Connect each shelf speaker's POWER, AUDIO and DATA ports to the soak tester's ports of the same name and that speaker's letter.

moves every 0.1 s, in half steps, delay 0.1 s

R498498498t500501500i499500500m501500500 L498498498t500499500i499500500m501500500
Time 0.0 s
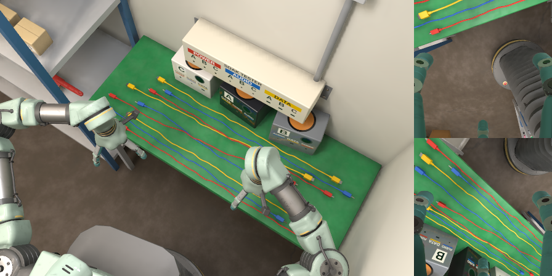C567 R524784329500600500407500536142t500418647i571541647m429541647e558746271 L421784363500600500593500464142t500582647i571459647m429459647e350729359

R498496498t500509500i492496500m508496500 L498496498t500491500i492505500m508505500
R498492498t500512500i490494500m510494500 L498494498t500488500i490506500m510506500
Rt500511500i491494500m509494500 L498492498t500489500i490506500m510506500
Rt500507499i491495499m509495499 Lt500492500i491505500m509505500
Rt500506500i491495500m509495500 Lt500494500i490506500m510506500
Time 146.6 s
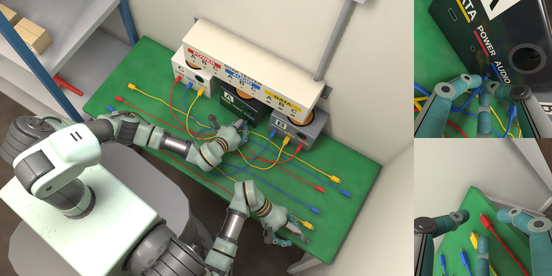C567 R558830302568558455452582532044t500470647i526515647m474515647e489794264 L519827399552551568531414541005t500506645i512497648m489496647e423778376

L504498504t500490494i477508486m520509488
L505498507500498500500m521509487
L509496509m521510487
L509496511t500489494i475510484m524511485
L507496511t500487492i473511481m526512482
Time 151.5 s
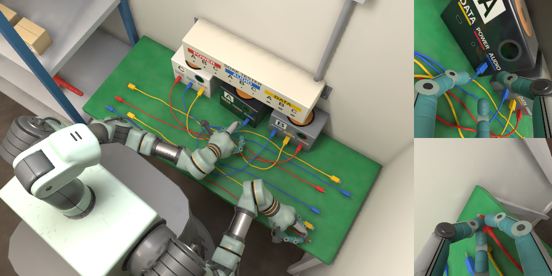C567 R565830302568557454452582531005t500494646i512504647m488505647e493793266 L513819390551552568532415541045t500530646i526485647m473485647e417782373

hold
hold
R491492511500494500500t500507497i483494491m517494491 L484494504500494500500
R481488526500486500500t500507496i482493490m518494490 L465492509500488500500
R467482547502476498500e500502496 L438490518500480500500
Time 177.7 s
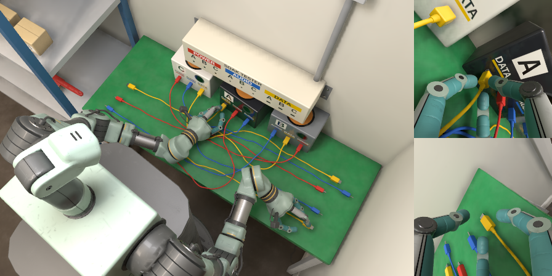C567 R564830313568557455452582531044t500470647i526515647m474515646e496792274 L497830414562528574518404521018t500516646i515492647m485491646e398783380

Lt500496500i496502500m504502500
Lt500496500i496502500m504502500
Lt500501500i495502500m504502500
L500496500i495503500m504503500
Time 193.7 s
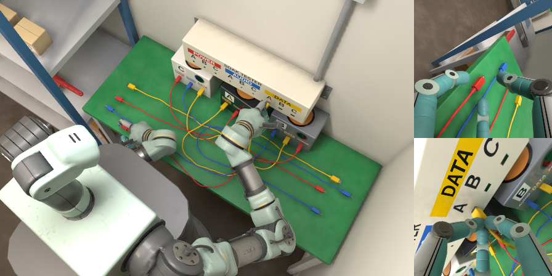C567 R532785393543560568468580450002t500493644i508505647m490504647e533769290 L413829398432557545452418532044t500530647i526485647m474485647e394795335

hold
hold
R502496502
R505494507498498504500
R511490511495496508500
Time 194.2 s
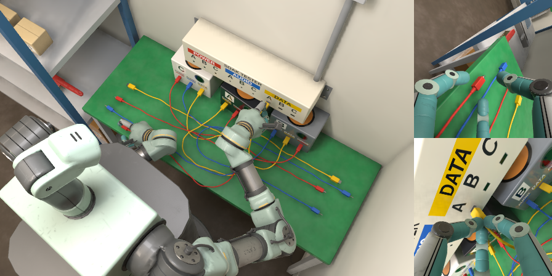C567 R532786392542559568468580450002t500493644i508504647m490504646e533770290 L413829398432557545452418532044t500530647i526485647m474485647e394795335

R513488515493494509500
R514488517495496508500
R514488517497496506500
R514490517
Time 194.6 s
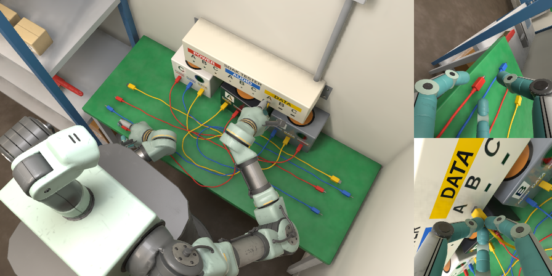C567 R533785393537564567465576446005t500493644i508508647m489507647e536766292 L413829397432557545452418532044t500530647i526485647m474485647e394795335

R514492517
R511494515
R512494517502502498500
R510496517
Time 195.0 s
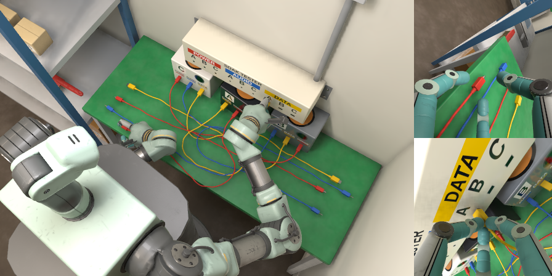C567 R534784394535566567464575445005t500493644i508509647m489508647e536765292 L413829397432557545452418532044t500530647i526485647m474485647e394795335

R510500517
Rm509492495
R510500517
R510498517
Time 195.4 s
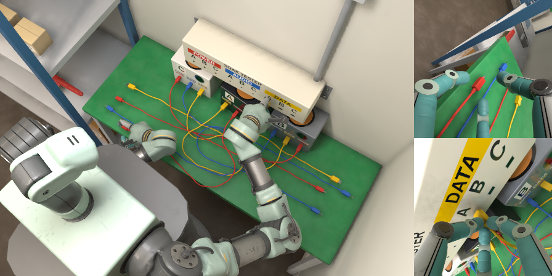C567 R534784394536566566464575445006t500493644i509510648m490509647e536765293 L413829397432557546452418532044t500530647i526485647m474485647e394795335

hold
hold
hold
hold
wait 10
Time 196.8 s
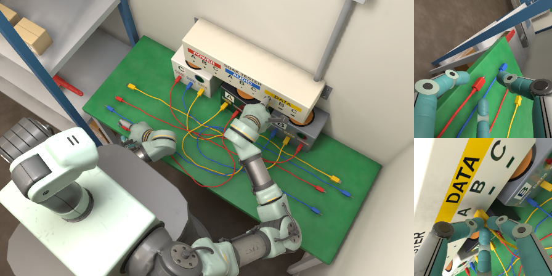C567 R534784394536566566464575444006t500493644i509510648m490509647e536765293 L413829397432557545452418532044t500530647i526485647m474485647e394795335

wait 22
L494510518493500489500t500498500i498501500m502501500
L489520529486500479500t500489500i490506500m509505500e485500515
L484526537481498470500t500497499i496502499m503502499
L487526533479500470500t500494498i491505497m509505497
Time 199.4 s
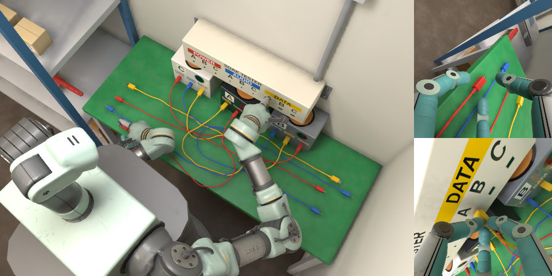C567 R534784394535566566464575444006t500493644i509510648m490509647e536765293 L412831400436564543447423535033t500524647i521488647m478487647e392795337

L488522523484500478500t500496500i496502500m504502500
L491516515t500497501i498502501m502501501
L491510505t500498501i499501501m501501501
L494506499t500498499i497502499m503502499
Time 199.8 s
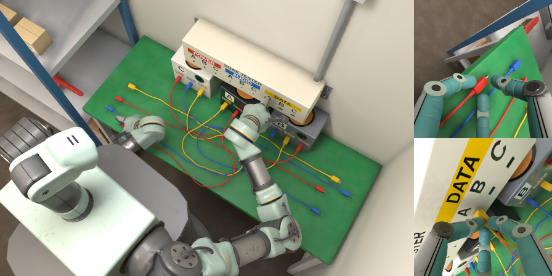C567 R534784394536566566464575444006t500493644i509510648m490509647e536765293 L411835403444574537438433541025t500520646i517490646m482490646e389795339

L494504495t500493497i491505496m509505496
L496504496t500499500i498501500m501501500
L498508500t500497499i495502498m504502498
L500510502t500503502i504497502m497498502
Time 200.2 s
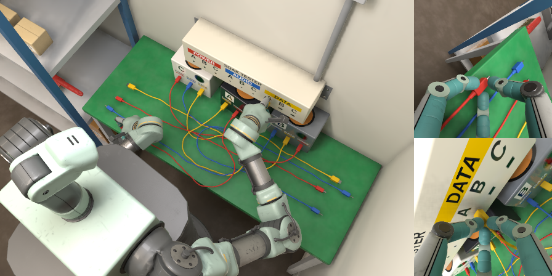C567 R534784394536566566464575444006t500493644i509510648m490509647e536765293 L410836402444574537438433541015t500516645i513493645m486492645e388795338

Li505497502
Li506496502m497497502
Lm497497502
Li505496502m497496502
Lm496496503
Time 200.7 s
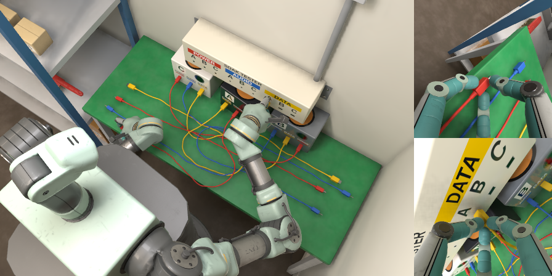C567 R534784394536566566464575445006t500493644i509510648m490509647e536765293 L410836402444574537438433541019t500519647i515492646m485492646e387795338

Li505495503m496495503
hold
R509500515i491491495 Lt500495500i499499502m502499502
R502498502502500498500t500494501i498495497m502496497 L498508502498500498500i497501501m503501501
R495496491502500500500t500484502i509502499m491502499 L498510502t500495500i496501501m504501501
R493494489t500479502i517506499m485506499 L496510502t500495500i495501500m505501500
R489494487t500484501i518507500m484508500 Lt500495500i499497500m500498500
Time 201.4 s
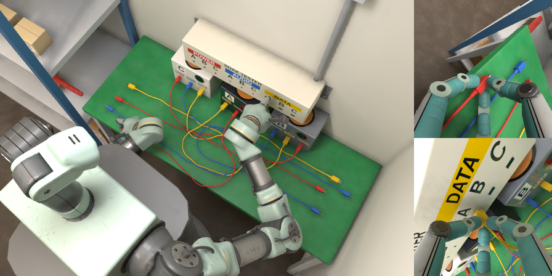C567 R534784394535566567464575445017t500482646i512509646m486509646e537765292 L410837402444575537438433541011t500514647i514496647m488496646e387795338

R484490478i511505500 Lt500498499i495497499m502498500
R481488472t500497500m496502500 Lt500495496i490500496m506501497
R477488464i501500500 Lt500493496i487502495m510503496
R478488460 L494506499i488502495m510503495
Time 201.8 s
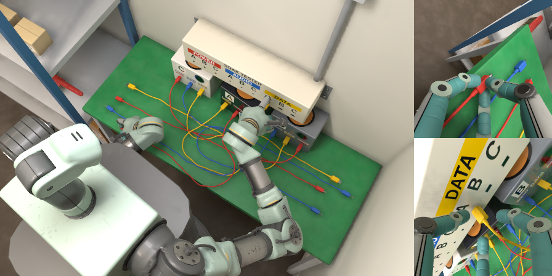C567 R532782391535565567464576445044t500470646i526515646m474515646e537766289 L410837402444575537438433541009t500512646i514496646m489496646e387795338

R476486460
R478486462 L496504500
R479488466 L496496500
R483490472 L494486499
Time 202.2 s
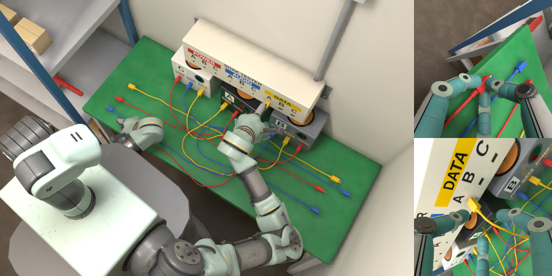C567 R528781384535565567464576445044t500470646i526515646m474515646e536768286 L410837402444574537438433541009t500512646i513497646m489496646e387795338

R488492483 L494476499
R493494491 L496466498t500496498m511503495
L498462498i489503495
L498464498
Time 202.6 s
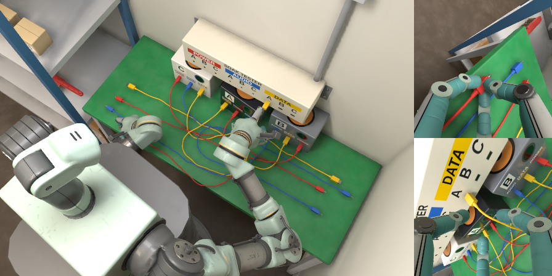C567 R527780381535565567464576445044t500470646i526515646m474515646e536768285 L409834402445575536438434541007t500509645i513496646m489496646e387795337

Lt500498499m512503495
hold
Lm512502495
hold
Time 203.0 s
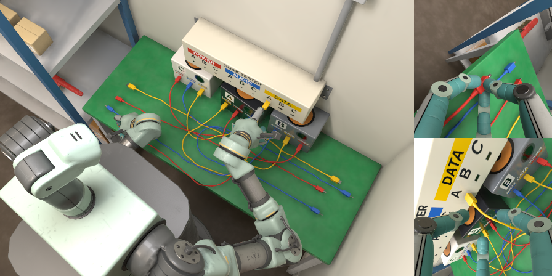C567 R527780381535565567464576445044t500470646i526515646m474515646e536768285 L409830402444575536438434541007t500509645i513496646m489496646e389795335

Li489502495
L500496498
R505496490500504500500 L504488500502504500500t500496498i485504492m516505491
R514492477500508498500 L512472503502510500500i484505492
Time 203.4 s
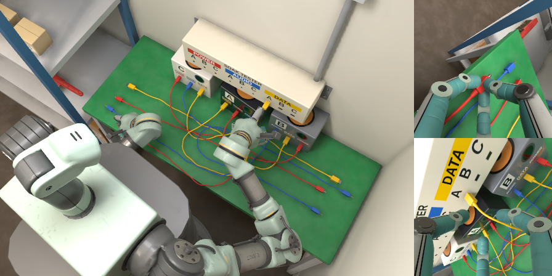C567 R527780381536565567464576445044t500470646i526515646m474515646e536768285 L410830402445575537438434541007t500509645i513496646m489495646e389795335

R528492458500518498500 L519452508502518500500m517505491
R542492442498526498500 L529434511502528500500i483504492m516505491
R553496427498534498500e492518461 L539418512502536500500m516504491e520500500
R564500416498540496500 L545408514502542500500i484503492e526500498
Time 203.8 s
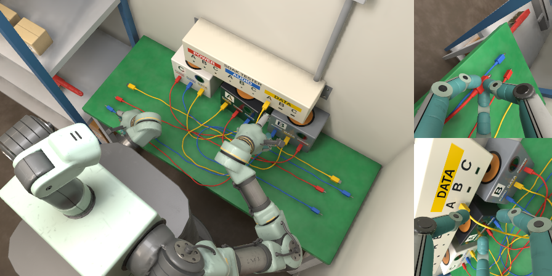C567 R532779374543565562459576449044t500470646i526515646m474515646e536769282 L413822404449574543443433547006t500508645i513496646m489496646e389795336

R569504410500544496500 L549402515504546500500e532500499
R571506406500548496500 L549402515504548500500e527500509
R571512408500548496500 L549406513504548502500e527498513
R567516412498548496500 L549412511504548502500e528498519
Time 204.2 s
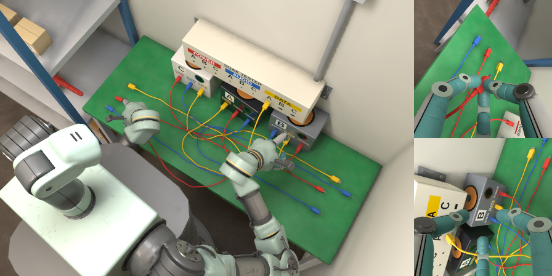C567 R546780357560564548448577462044t500470646i526515646m474515646e534773271 L423805407464573558459432561006t500508645i513496646m490495646e395795336

R562522420498548496500 L551416511504548500500i483503492m516503491e533498517
R555530427498548496500 L549420509504548500500
R548538436498548496500 L549422509504548500500
R542546444498546496500 L550424507504548500500t500497499m517503491e538494524
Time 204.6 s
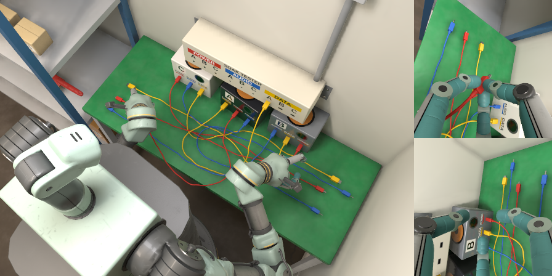C567 R556784345571563532441577475044t500470646i526515646m474515646e531776266 L431793409479572566475431568006t500508645i513496646m489495646e399795338

R537552451498546496500 L550428507504548500500t500498499e540492524
R532556457498546496500 L550432507502548500500
R530560463498548496500 L551436509504548500500
R525564466498548496500 L551442511504548500500i483503491
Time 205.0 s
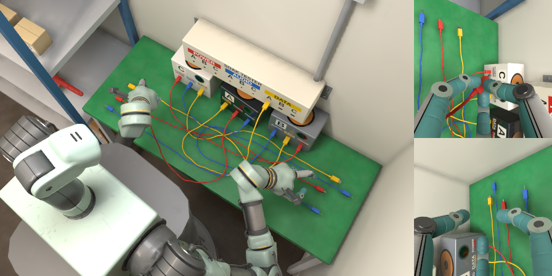C567 R563794336578562511438578491044t500470646i526515646m474515646e525780264 L441781410498571570495430571006t500508645i513496646m490495646e405793342

R523568472498546496500 L553448513504548500500
R521570474498546496500 L555454517504548500500
R518572476500546496500 L558468522504550500500t500499499
R516574477500546496500 L561484530502550500500
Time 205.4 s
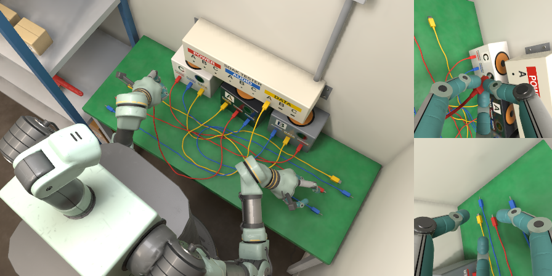C567 R567807330579560486440580509044t500470646i526515646m474515646e516785270 L452772413520569569518428567007t500508645i513496646m490495646e412791351

R516574479500546496500 L566514542502546500500
R514576483498546496500 L569544557502538500500t500499500
R511574487498544496500 L564564564502530500500i482502491
R509568489498540496500 L556564570502520500500
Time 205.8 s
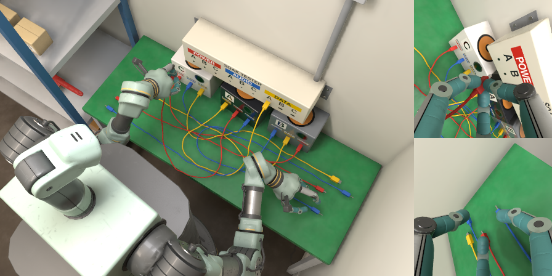C567 R570819327574559467446581523044t500470646i526515646m474515646e513786276 L463776420534569564533428561007t500509645i513496646m490495646e405790361

R507556491500532496500 L544548562500512498500m518503490
R505544490500524498500 L535530552500508498500
R505526494502516500500 L523516532
R500512496 L513506515
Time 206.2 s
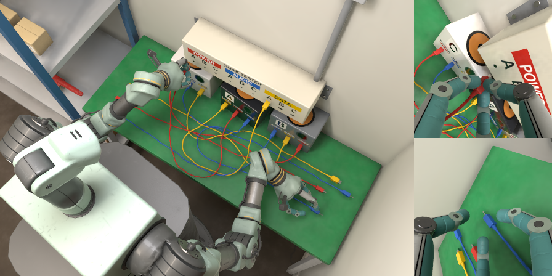C567 R571829325568557453453582532044t500470646i526515646m474515646e510785286 L471784431539569561537427558007t500509645i513495646m490495646e395785376

hold
R498498498500500500500 L500498500m518504490
hold
hold
hold
